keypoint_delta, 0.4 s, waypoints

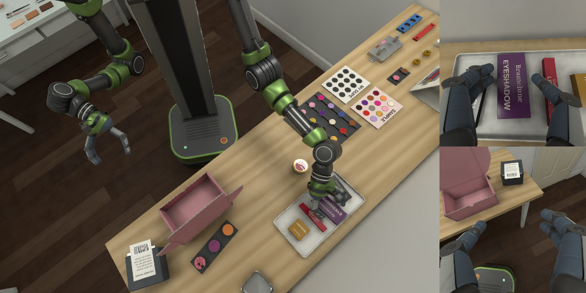R -444 721 288, 22 64 -74, -96 0 -28, 92, tips 0 -55 146, 12 54 146, -12 54 146. L 318 906 125, 45 74 -50, -82 12 -56, 63, tips 0 41 145, 12 -39 146, -12 -39 146. Base. Camera 941, -9 92 39, 100 10 0

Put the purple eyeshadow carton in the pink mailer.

R500501500495499499504499501t500500500i500500500m500500500 L499512500499501497505499503t500500500i500500500m500500500 B500500500
